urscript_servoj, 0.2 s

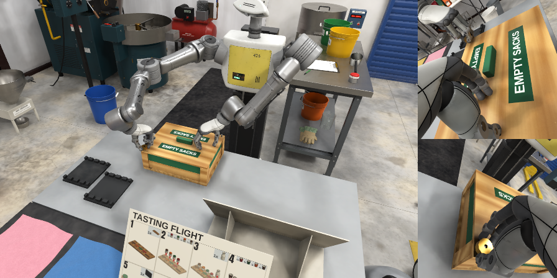R joints 75 45 -69 54 115 -111 -130, 670 -333 131, 0 0 -100, -92 40 0, 19, tips 16 32 134, 26 68 135, 6 67 135, -11 47 60. L joints 113 31 -134 104 -22 -5 142, 547 -74 129, 1 -1 -100, -44 90 -1, 49, tips 13 -18 134, 24 -83 135, 7 -84 135, -11 -84 131. Torso joints 716. Base. Camera 1509 256 918, -76 -25 -60, -33 94 2
servoj([1.3171, 0.7903, -1.2108, 0.9351, 2.0107, -1.9434, -2.2609]) # right
rq_move(209) # right
set_thumb([0.016, 0.032, 0.134]) # right
set_index([0.026, 0.068, 0.135]) # right
set_middle([0.006, 0.067, 0.135]) # right
set_ring([-0.011, 0.047, 0.060]) # right
servoj([1.9801, 0.5361, -2.3303, 1.8209, -0.3918, -0.0938, 2.4855]) # left
rq_move(134) # left
set_thumb([0.013, -0.018, 0.134]) # left
set_index([0.024, -0.083, 0.135]) # left
set_middle([0.007, -0.084, 0.135]) # left
set_ring([-0.011, -0.084, 0.131]) # left
set_torso([0.716])
set_base([0.000, 0.000, 0.0000])

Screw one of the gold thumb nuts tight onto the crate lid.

servoj([1.2929, 0.8405, -1.1821, 0.9660, 2.0806, -1.8461, -2.0585]) # right
rq_move(246) # right
set_thumb([0.017, 0.049, 0.129]) # right
set_index([0.024, 0.060, 0.133]) # right
set_middle([0.006, 0.058, 0.131]) # right
set_ring([-0.011, 0.046, 0.060]) # right
servoj([1.9677, 0.5373, -2.3268, 1.8194, -0.3989, -0.1028, 2.4809]) # left
rq_move(135) # left
set_thumb([0.013, -0.019, 0.134]) # left
set_middle([0.007, -0.083, 0.135]) # left
